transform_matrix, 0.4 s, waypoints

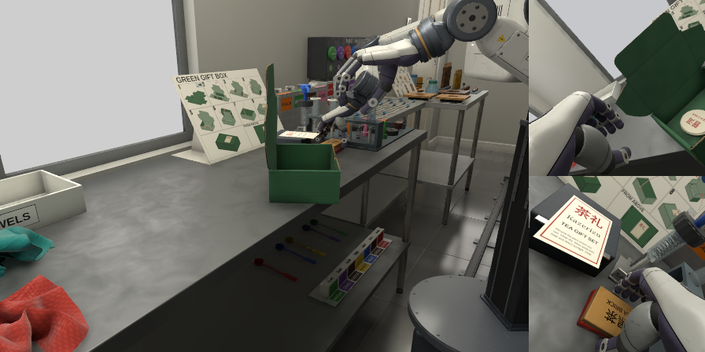R 505 -168 32, 1 0 -100, 83 -55 1, 73, tips 15 3 125, 21 91 126, 4 91 125, -12 91 122, -27 93 108. L 552 360 243, 35 -13 -93, -87 31 -37, 28, tips 15 -25 124, 21 -67 126, 4 -68 125, -12 -68 121, -28 -70 109. Base. Camera 714 1078 348, 2 -94 -33, -100 -1 -2
right matrix: 0.551 0.834 0.005 0.505 0.834 -0.551 -0.002 -0.168 0.001 0.005 -1.000 0.032; gripper: 0.073; thumb: 0.015 0.003 0.125; index: 0.021 0.091 0.126; middle: 0.004 0.091 0.125; ring: -0.012 0.091 0.122; little: -0.027 0.093 0.108
left matrix: -0.334 -0.875 0.351 0.552 -0.943 0.310 -0.126 0.360 0.001 -0.373 -0.928 0.243; gripper: 0.028; thumb: 0.015 -0.025 0.124; index: 0.021 -0.067 0.126; middle: 0.004 -0.068 0.125; ring: -0.012 -0.068 0.121; little: -0.028 -0.070 0.109
base: 0.000 0.000 0.000

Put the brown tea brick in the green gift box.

right matrix: 0.551 0.835 0.003 0.505 0.835 -0.551 -0.001 -0.167 0.001 0.003 -1.000 0.032; gripper: 0.058; thumb: 0.015 0.013 0.125; index: 0.021 0.080 0.126; middle: 0.004 0.079 0.125; ring: -0.012 0.079 0.122; little: -0.027 0.082 0.109
left matrix: -0.334 -0.876 0.348 0.552 -0.942 0.311 -0.123 0.361 -0.001 -0.369 -0.930 0.243; thumb: 0.014 -0.025 0.124; middle: 0.003 -0.067 0.125; ring: -0.012 -0.067 0.121; little: -0.028 -0.071 0.109
